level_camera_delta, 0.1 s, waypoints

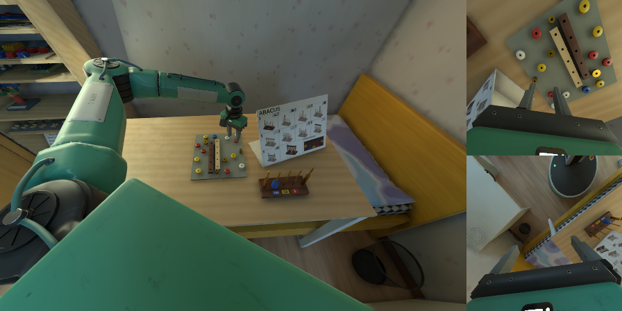R 517 191 21, 0 100 0, -89 0 45, 110. L 1 516 535, 0 100 -1, -81 0 59, 37. Base. Head 27 51. Camera 654, 0 78 63, 100 0 0

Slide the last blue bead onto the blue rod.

R500500500500500500500 L484509519501490501500 B500500500 E499500
